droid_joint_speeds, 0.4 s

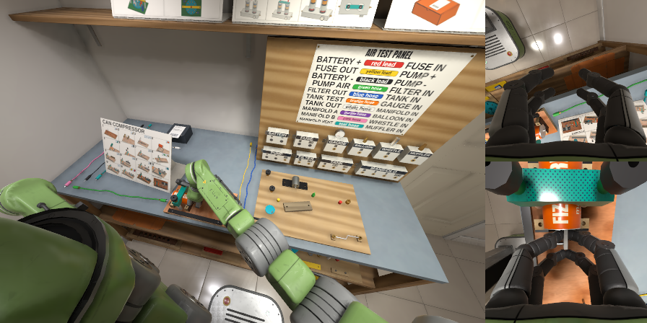R joints -52 29 41 22 158 94 -156, 439 311 53, 6 26 -96, 100 -1 6, 0, tips 19 -9 146, 18 8 145, -18 4 145, -18 -6 146. L joints 73 -25 84 61 60 -148 -121, 202 587 148, 3 11 -99, 32 94 12, 37, tips 18 27 146, 18 -27 147, -18 -26 146, -18 26 146. Torso joints 762. Base. Camera 109 21 747, 65 15 -74, 23 -97 0

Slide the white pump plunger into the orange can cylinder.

[0.00, 0.00, 0.00, 0.00, 0.00, 0.00, 0.00, 1.00, 0.000, -0.037, 0.020, 0.000, 0.052, 0.028, 0.000, 0.054, 0.035, 0.000, -0.055, 0.033, 0.00, 0.00, 0.00, 0.00, 0.00, 0.00, 0.00, 0.78, 0.000, -0.012, 0.000, 0.000, 0.014, 0.000, 0.000, 0.013, 0.000, 0.000, -0.011, 0.000, 0.000, 0.000, 0.000, 0.000]
